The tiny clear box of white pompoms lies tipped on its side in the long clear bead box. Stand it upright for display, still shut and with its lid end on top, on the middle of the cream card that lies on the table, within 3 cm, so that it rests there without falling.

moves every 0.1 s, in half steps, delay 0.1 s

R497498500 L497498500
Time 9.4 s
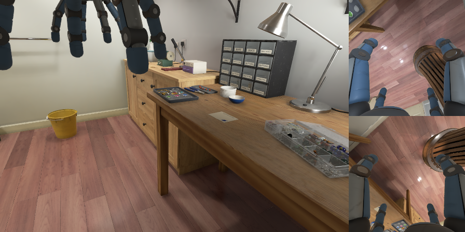C521 R472500322500600500435500576195t500390679i609500679m500609679r391500679e419441233 L432495419500600500565500424195t500610679i610500679m500390679r390500679e368431337

Ri503500499r497500499
Ri513500494r487500494
Ri523500489r477500489
Ri526500486r474500486
Ri522500486r478500486
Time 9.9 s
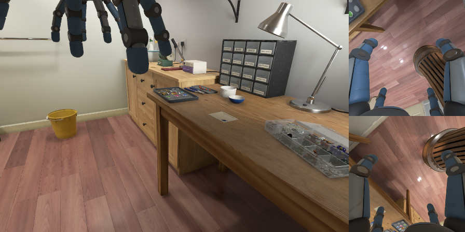C521 R472500322500600500435500576195t500390679i626500672m500609679r374500672e420441233 L433495419500600500565500424195t500610679i610500679m500390679r390500679e368431337

Ri515500488r485500488
hold
hold
hold
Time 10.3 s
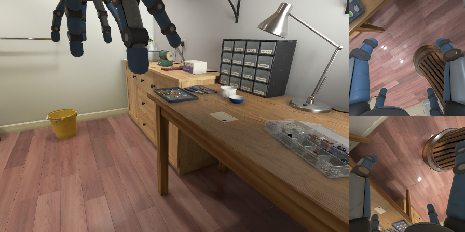C521 R472500322500600500435500576195t500390679i644500659m500609679r356500659e420441233 L433495419500600500565500424195t500610679i610500679m500390679r390500679e368431337

Re491510508
Re475522521
Re464530530
Re463532535
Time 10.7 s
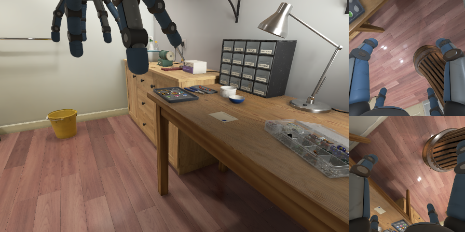C521 R472500322500600500435499576195t500390679i646500657m500609679r354500657e417444235 L433495419500600500565500424195t500610679i610500679m500390679r390500679e368431337

Re465530536
Re465528536
Re467526537
Re468526538
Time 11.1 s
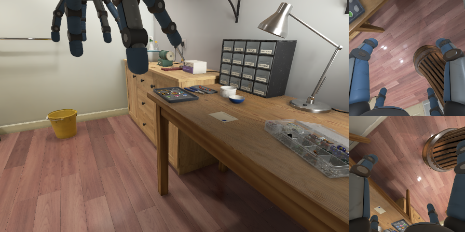C521 R472500322500600501435499576195t500390679i646500657m500609679r354500657e408450242 L433495419500600500565500424195t500610679i610500679m500390679r390500679e368431337

Re468524541
Re468522541
Re471520541
Re474518541
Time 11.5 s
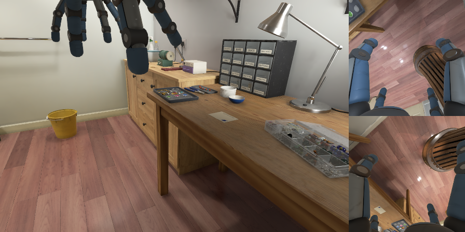C521 R472500322500600501435499576195t500390679i646500657m500609679r354500657e401455250 L433495419500600500565500424195t500610679i610500679m500390679r390500679e368431337

Re474518541
Re474516541
Re477514541
Re478512539
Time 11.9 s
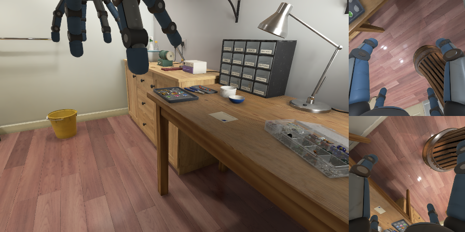C521 R472500322500600501435499576195t500390679i646500657m500609679r354500657e395459258 L433495419500600500565500424195t500610679i610500679m500390679r390500679e368431337

Re480512540
Re482510537
Re483508536
Re485508534
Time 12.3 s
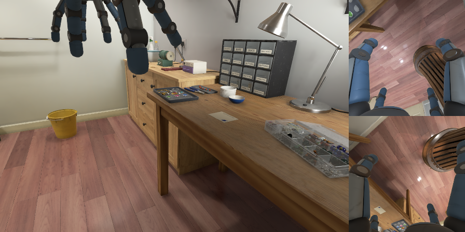C521 R472500322500600500435499576195t500390679i646500657m500609679r354500657e390461265 L433495419500600500565500424195t500610679i610500679m500390679r390500679e368431337

R502502504t500506500m500495500
R512508510500502497500t500511500m500489500
R529516521501506496500t500512500m500489500
R548526532502510494500t500509500m500489500
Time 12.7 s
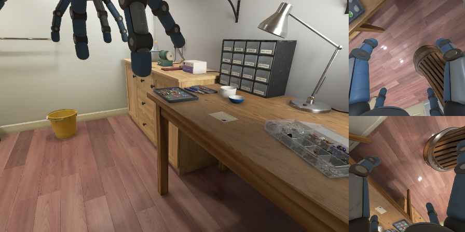C521 R474501324501600501435500576183t500399679i646500657m500601679r354500657e389462271 L432495419500600500565500424195t500610679i610500679m500390679r390500679e368431337

R562534544504512493500t500506500m500489500
R571538549505514491500t500505500m500489500 L496500502
R574540551503514490500t500505500m500489500
R576540550502514488500t500507500m500489500
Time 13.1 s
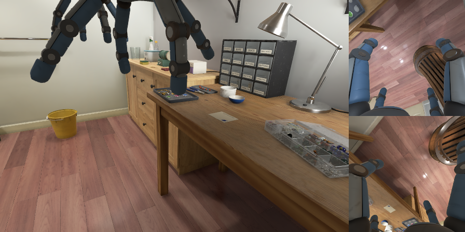C521 R489509333504600504443499582161t500408679i646500657m500588679r354500657e389463294 L432495419500600500565500424195t500610679i610500679m500390679r390500679e368431337

R574540548502514488500t500508500m500489500
R574540548505514488500t500508500m500489500
R577538548505514488500t500508500m500489500
R577538548503514487500t500508500m500489500
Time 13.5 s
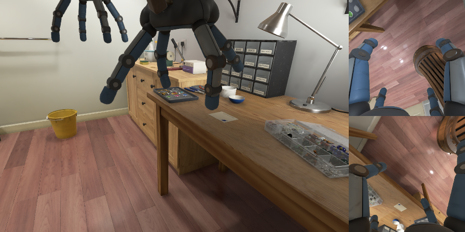C521 R506519344510599506451500587138t500417679i646500657m500575679r354500657e395458318 L432495419500600500565500424195t500610679i610500679m500390679r390500679e368431337

R576538550503514487500t500508500m500488500
R576540550505514488500t500508500m500488500e555462559
R574538548505514488500t500508500m500488500
R568536546503514490500t500510500m500487500
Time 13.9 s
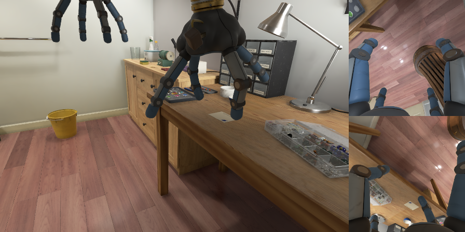C521 R524528355517598507460500592114t500427679i646500657m500561679r354500657e407451332 L432495419500600500565500424195t500610679i610500679m500390679r390500679e368431337

R556528536503512490500t500511500m500487500
R538518526502508491500t500512500m500487500
R518510513t500512500m500487500
R506500505501502496500t500513500m500487500
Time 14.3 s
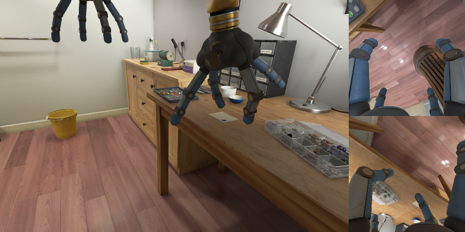C521 R535534362522597507467500594085t500441679i646500657m500546679r354500657e418444338 L433495419500600500565500424195t500610679i610500679m500390679r390500679e368431337

Rt500513499m500487499
Rt500513499m500487499
Rt500513500m500494500
Rt500511500m500495500
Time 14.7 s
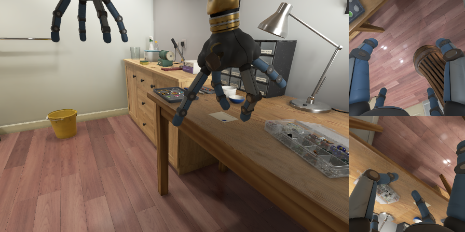C521 R535534363523597508468500595054t500457679i646500657m500531679r354500657e418443338 L432495419500600500565500424195t500610679i610500679m500390679r390500679e368431337

Rt500511500
R494496501t500502499m500494498
Rt500510495i497500503m500481491r503500503
Rt500504500i501500500m500499500r499500500
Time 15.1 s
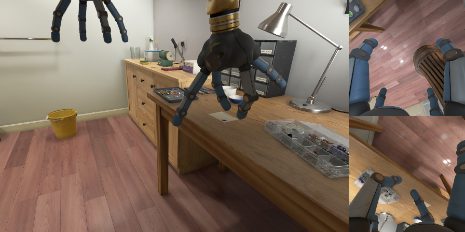C521 R535534363523597508468500595039t500468678i646500657m500526678r354500657e418444338 L432495419500600500565500424195t500610679i610500679m500390679r390500679e368431337

Rt500501501m500505502
Rt500499503i501500499r499500499
Rt500502499i498500501m500496498r502500501
R497496500t500501501i499500500m500502501r501500500 L497504500
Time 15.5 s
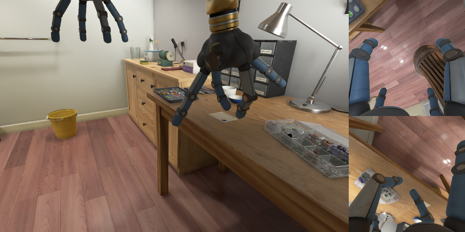C521 R535534363523597508468500595036t500471679i646500658m500526678r354500658e418444338 L432495419500600500565500424195t500610679i610500679m500390679r390500679e368431337

Rt500504498i499500501m500494497r501500501e505506509 L497512500e505512504
Rt500510496i496500503m500487494r504500503e502518510 L497520500e505522504
R496496499t500500501i501500499m500503502r499500499e501528508 L497526500e505530504
Re502530507 L497530500e505532504
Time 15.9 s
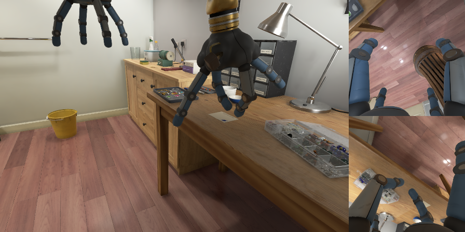C521 R535534363523597508468500595019t500478676i643500660m500517674r357500660e417446339 L433498419500600500565500424195t500610679i610500679m500390679r390500679e368434337

Rt500494503e502532507 L496534499e505534504
Ri502500499m500505501r498500499e504530508 L496534499e505534504
R497498500e505526509 L497530500e505532504
Re506522508 L497526500e506526505
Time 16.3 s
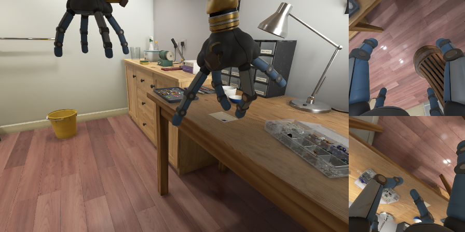C521 R535534362524597508468500595034t500473679i647500657m500527679r353500657e416454340 L432506419500600500565500424195t500610679i610500679m500390679r390500679e368442337

Re506514505 L497518500e505518504
R497498500 L497510500e505510504
hold
hold
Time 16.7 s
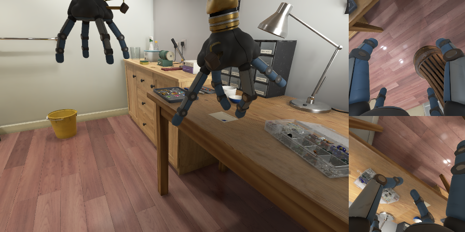C521 R535534363523597508468500595035t500473679i646500657m500527679r354500657e415458340 L433510419500600500565500424195t500610679i610500679m500390679r390500679e368446337

hold
L497502500
Re507504504 L497508500e505508504
Re506512505 L497516500e505516504
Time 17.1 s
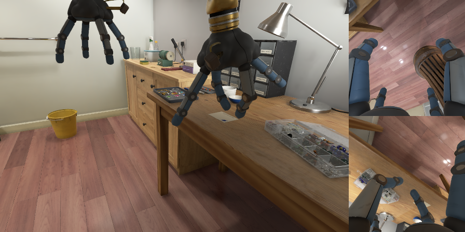C521 R535534363523597508468500595035t500473679i646500657m500527679r354500657e415458340 L433510419500600500565500424195t500610679i610500679m500390679r390500679e368446337

Re505516507 L496518499e505520504
L497512500e505512504
hold
hold
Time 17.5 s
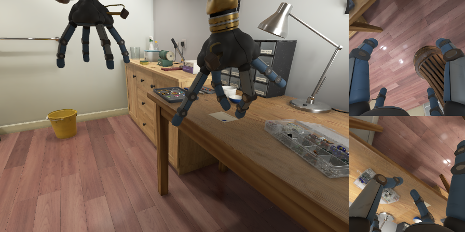C521 R535534363523597508468500595035t500473679i646500657m500527679r354500657e415461341 L433513419500600500565500424195t500610679i610500679m500390679r390500679e368450337

hold
hold
Re509500495
Re511508481
Re511512471
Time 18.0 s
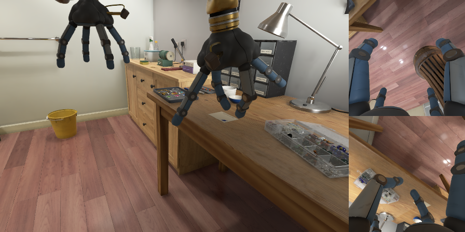C521 R535534363523597508468500595035t500473679i646500657m500527679r354500657e415462341 L433513419500600500565500424195t500610679i610500679m500390679r390500679e368450337

Re513512469
Re513512469
Re514510470
Re514508470
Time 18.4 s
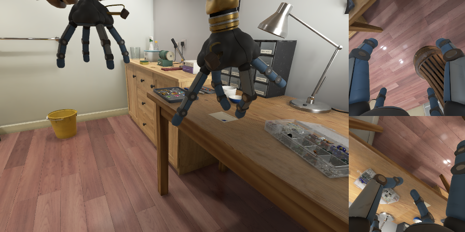C521 R535534363523597507468501595035t500473679i646500657m500527679r354500657e417465334 L433513419500600500565500424195t500610679i610500679m500390679r390500679e368450337

Re516506472
Re515506473
Re514506477
hold
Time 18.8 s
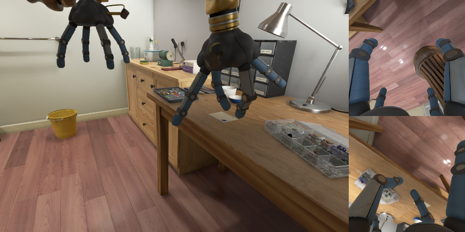C521 R535534363523597507468501595035t500473679i646500657m500527679r354500657e418467327 L433513419500600500565500424195t500610679i610500679m500390679r390500679e368450337

hold
hold
R507500504
R519504511501502498500
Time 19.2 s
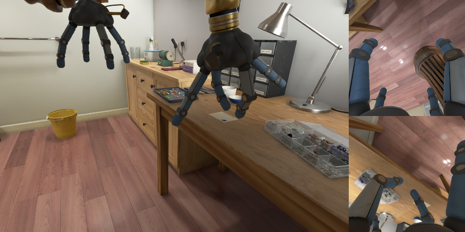C521 R535534363523597508468500595035t500473679i646500657m500527679r354500657e419468325 L433513419500600500565500424195t500610679i610500679m500390679r390500679e368450337

R537508518501506498500
R551512527503506497500
R560516531501508496500
R564518532501508496500
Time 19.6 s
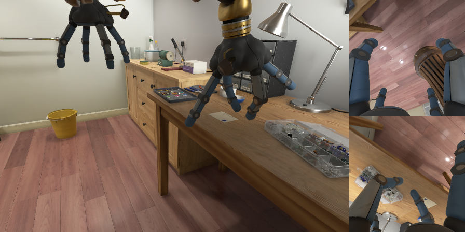C521 R545537367525597508471500596035t500473679i646500657m500527679r354500657e426463329 L433513419500600500565500424195t500610679i610500679m500390679r390500679e368450337

R563514531501508496500
R557510529502506494500 L496498499
R542508522501504496500
R524504512501504496500
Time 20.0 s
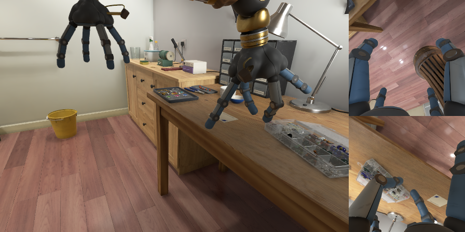C521 R559541374527596507476500597035t500473679i646500657m500527679r354500657e441451334 L433513419500600500565500424195t500610679i610500679m500390679r390500679e368450337

R509498505
R500496500
hold
hold
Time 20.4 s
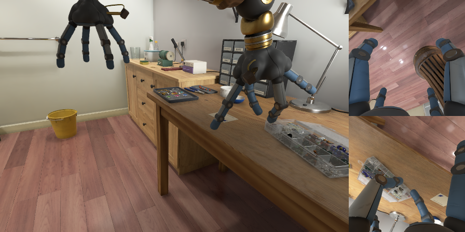C521 R561542375528596507478499597035t500473679i646500657m500527679r354500657e446447334 L432513419500600500565500424195t500610679i610500679m500390679r390500679e368450337

hold
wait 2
L497500500
L497504500
Re509498505 L497506500e505506504
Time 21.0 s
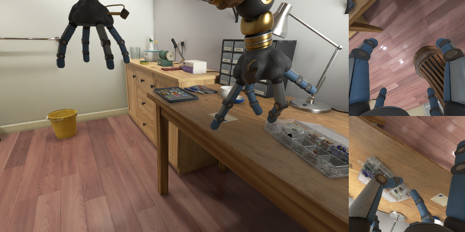C521 R561542375529596507478499597035t500473679i646500657m500527679r354500657e446447334 L433514419500600500565500424195t500610679i610500679m500390679r390500679e368450337

Re506504505 L497508500e505510504
Re506508502 L497510500e505512504
R497494500e506508502 L497512500e505514504
Re506512502 L496516499e505516504
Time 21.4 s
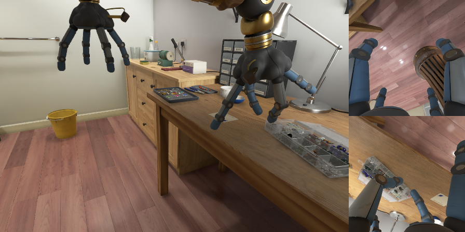C521 R562541375529596507478499597035t500473679i646500657m500527679r354500657e445449335 L433516419500600500565500424195t500610679i610500679m500390679r390500679e368452337

Re505514504 L496518499e505518504
Re505516504 L497518500e506520505
Re505518504 L497520500e506522505
Re505520504 L497524500e506524505
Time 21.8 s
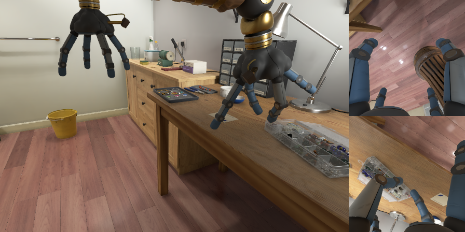C521 R562541375529596507478499597035t500473679i646500657m500527679r354500657e444454336 L432520419500600500565500424195t500610679i610500679m500390679r390500679e368456337

R496496499e505522504 L497526500e505526504
Re503524505 L497528500e505528504
Re505526507 L497530500e505530504
Re506526505 L497532500e505532504
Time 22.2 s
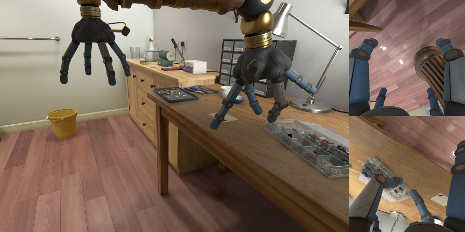C521 R561541375529596507478499597035t500473679i646500657m500527679r354500657e442461336 L432527419500600500565500424195t500610679i610500679m500390679r390500679e368462337

Re506528505 L497532500e505534504
Re506528508 L497534500e505536504
Re506530508 L497536500e505536504
Re508530506 L497538500e505536504
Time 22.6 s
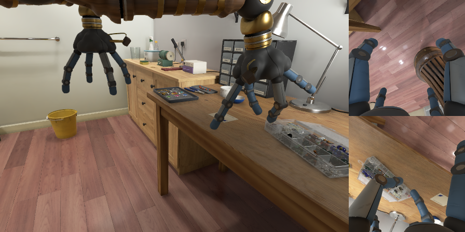C521 R561541375529596507478499597035t500473679i646500657m500527679r354500657e441469337 L433534419500600500565500424195t500610679i610500679m500390679r390500679e368470337

Re508530506 L497540500e505538504
Re509530508 L497540500e503540503
Re509530508 L497540500e505540504
Re509530508 L497542500e503540505
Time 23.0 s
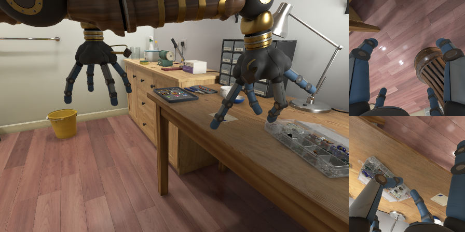C521 R561541375529596507478499597035t500473679i646500657m500527679r354500657e441477338 L432543419500600500565500424195t500610679i610500679m500390679r390500679e368479337

Re509528508 L497544500e503540505
Re509526508 L497544500e502540504
Re511526506 L497542500e502540504
Re512526507 L497540500e505538504
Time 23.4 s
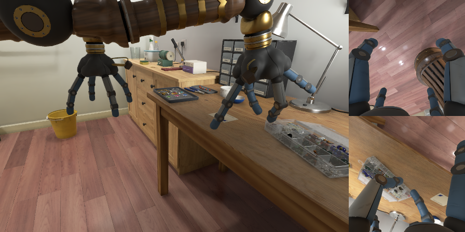C521 R561541375529596507478499597035t500473679i646500657m500527679r354500657e441485340 L432553419500600500565500424195t500610679i610500679m500390679r390500679e368488337

Re512526507 L497536500e505538504
Re512524507 L497538500e505538504
Re512524507 L497538500e505538504
Re512524507 L498538499e505538504
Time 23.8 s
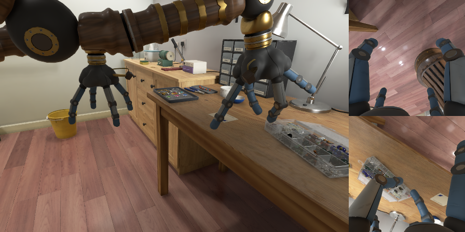C521 R561541375529596507478499597035t500473679i646500657m500527679r354500657e442492341 L432562419500600500565500424195t500610679i610500679m500390679r390500679e368496337

Re512524507 L498536499e505538504
Re512524507 L497536500e505538504
Re514522509 L497538500e503538505
Re514522509 L497538500e505538504
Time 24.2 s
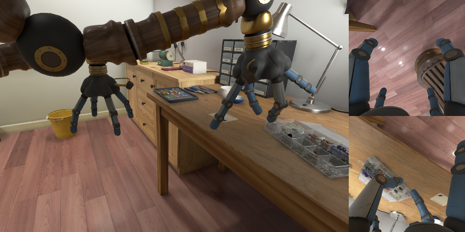C521 R561541375529596507478499597035t500473679i646500657m500527679r354500657e443498343 L432570419500600500565500424195t500610679i610500679m500390679r390500679e368505337

Re514522509 L497538500e505538504
Re512522507 L497536500e505538504
Re512520507 L497538500e505538504
Re514520509 L497536500e505538504
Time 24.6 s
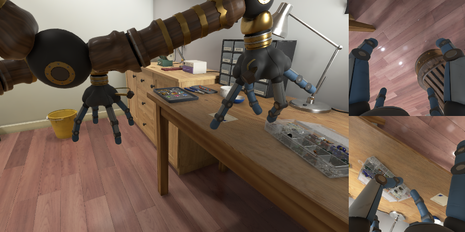C521 R561541375529596507478500597035t500473679i646500657m500527679r354500657e444504344 L432579419500600500565500424195t500610679i610500679m500390679r390500679e368513337

Re515522507 L498538499e505540504
Re515522507 L498540499e505540504
Re515522507 L497540500e505540504
Re515520507 L497538500e505540504
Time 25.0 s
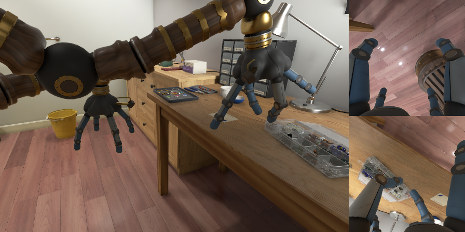C521 R561541375529596507478499597035t500473679i646500657m500527679r354500657e446510346 L432588419500600500565500424195t500610679i610500679m500390679r390500679e368522337

Re515520507 L497536500e505540504
R497498500e514520509 L497536500e505540504
Re514520509 L497534500e505538504
Re515518507 L498532499e506538502
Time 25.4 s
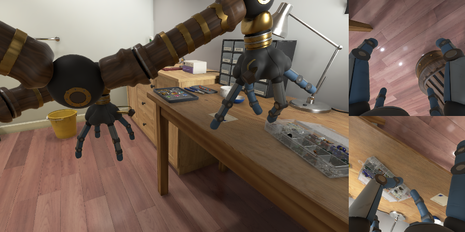C521 R561541375529596507478499597035t500473679i646500657m500527679r354500657e448516347 L432596419500600500565500424195t500610679i610500679m500390679r390500679e368531337

Re513518506 L500532500e506536502
Re513514506 L499530502e505532504
Re512512505 L497528500e505528504
Re510510503 L498526499e503526503
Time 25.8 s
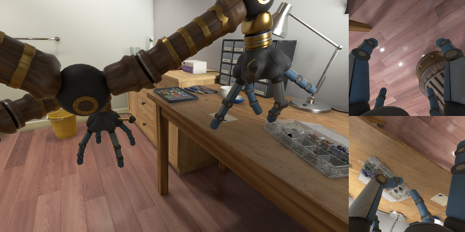C521 R561541375529596507478499597035t500473679i646500657m500527679r354500657e450521349 L432603419500600500565500424195t500610679i610500679m500390679r390500679e368539337

Re510510503 L498524499e503526503
Re509508505 L497522500e503522503
Re507506504 L497520500e505520504
Re509506502 L497518500e503518505
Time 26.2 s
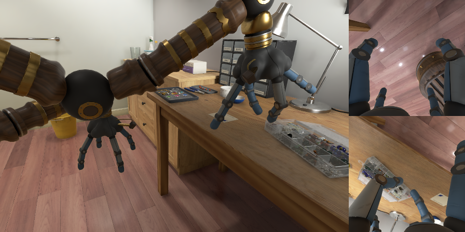C521 R561541375529596507478499597035t500473679i646500657m500527679r354500657e451524350 L432609419500600500565500424195t500610679i610500679m500390679r390500679e368545337

R497500500e507506501 L497516500e503516505
Re507504501 L498512499e505512504
L500510500e505510504
L499508502e503508505
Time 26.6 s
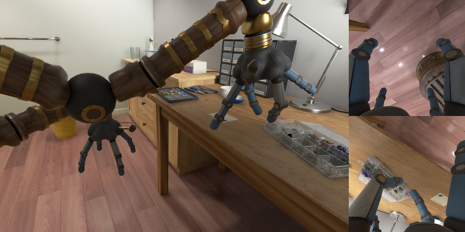C521 R561541375529596507478499597035t500473679i646500657m500527679r354500657e452525350 L432612419500600500565500424195t500610679i610500679m500390679r390500679e368548337

R497498500 L497506500e502506504
hold
hold
hold
R507500501
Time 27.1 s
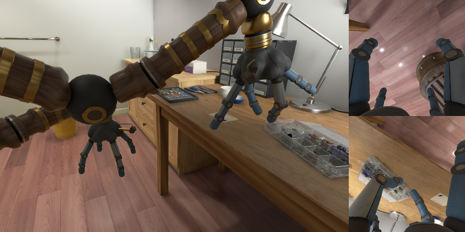C521 R561541375529596507478499597035t500473679i646500657m500527679r354500657e453526351 L432613419500600500565500424195t500610679i610500679m500390679r390500679e368550337

R518504500499502502500
R537508499
R551512498500504503500
R561514499500504503500
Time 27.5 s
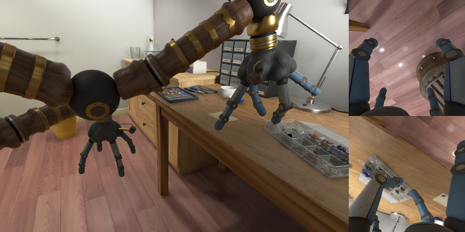C521 R566543375528596506479500598035t500473679i646500657m500527679r354500657e456523350 L432613419500600500565500424195t500610679i610500679m500390679r390500679e368550337

R565516497499504502500
R561518499499504502500
R552518499
R540520502500502500500
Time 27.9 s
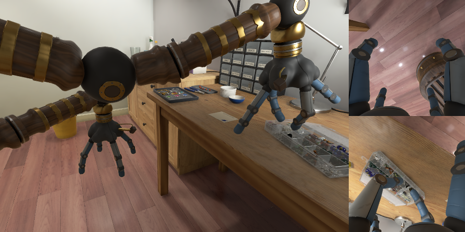C521 R580547375524597504482500598035t500473679i646500657m500527679r354500657e466510346 L432613419500600500565500424195t500610679i610500679m500390679r390500679e368550337

R527520502
R514516502
R507510501
R502504501
